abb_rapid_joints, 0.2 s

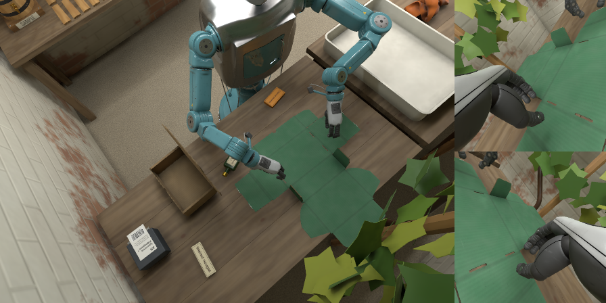R joints 48 31 -14 95 55 -77 -18, 614 -234 865, 13 11 -98, 78 61 17, 30, tips 15 24 124, 21 69 126, 4 70 125. L joints 86 34 -84 110 35 -65 62, 574 59 866, 17 -7 -98, -91 37 -19, 30, tips 15 -24 125, 21 -69 125, 4 -69 125. Torso joints 212. Base. Camera 855 -440 1927, -36 8 -93, 48 87 -11
T_ROB_R: MoveAbsJ [48.2,30.6,-14.3,94.9,55.3,-77.1,-17.8], vmax, fine, tool0;
T_ROB_R: g_MoveTo 30.1;
T_ROB_R: Set_thumb [14.8,24.2,124.2];
T_ROB_R: Set_index [21.4,68.8,125.6];
T_ROB_R: Set_middle [4.4,69.7,125.3];
T_ROB_L: MoveAbsJ [85.8,34.3,-83.6,110.3,35.2,-65.0,61.9], vmax, fine, tool0;
T_ROB_L: g_MoveTo 29.9;
T_ROB_L: Set_thumb [14.6,-24.3,124.6];
T_ROB_L: Set_index [20.9,-69.3,125.5];
T_ROB_L: Set_middle [3.8,-69.1,125.2];
Set_torso [211.6];
Set_base [0.0,0.0,0.0];

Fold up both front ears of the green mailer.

T_ROB_R: MoveAbsJ [39.8,35.7,-9.3,100.6,59.4,-76.0,-19.7], vmax, fine, tool0;
T_ROB_R: g_MoveTo 29.9;
T_ROB_R: Set_thumb [15.0,24.4,124.2];
T_ROB_R: Set_middle [4.5,69.7,124.7];
T_ROB_L: MoveAbsJ [83.3,40.5,-85.9,120.3,30.8,-66.5,66.5], vmax, fine, tool0;
T_ROB_L: g_MoveTo 29.7;
T_ROB_L: Set_thumb [14.9,-24.6,124.5];
T_ROB_L: Set_index [20.8,-68.5,125.5];
